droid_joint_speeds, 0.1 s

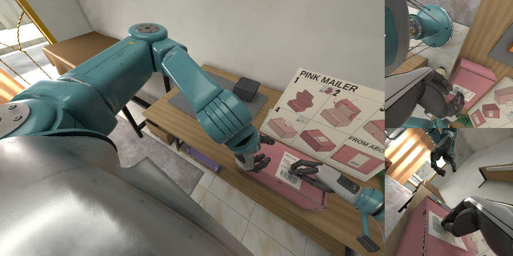R joints 37 51 -42 102 117 -44 -69, 469 -132 96, 14 53 -84, 21 81 55, 0, tips 13 47 122, 22 48 125, 3 51 126. L joints 99 30 -93 141 53 -68 -77, 396 -8 216, 81 -49 -33, 48 20 86, 34, tips 15 -22 124, 21 -72 125, 4 -72 125. Torso joints 254. Base. Head 40 54. Camera 145 47 538, 45 38 -81, 64 -77 0

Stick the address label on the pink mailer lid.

[0.09, -0.09, -0.01, -0.14, -0.01, -0.07, -0.01, 1.00, 0.000, 0.000, 0.000, 0.000, 0.000, 0.000, 0.000, 0.000, 0.000, 0.00, 0.00, 0.00, 0.00, 0.00, 0.00, 0.00, 0.64, 0.000, 0.000, 0.000, 0.000, 0.000, 0.000, 0.000, 0.000, 0.000, 0.000, 0.000, 0.000, 0.00, 0.00, 0.00]
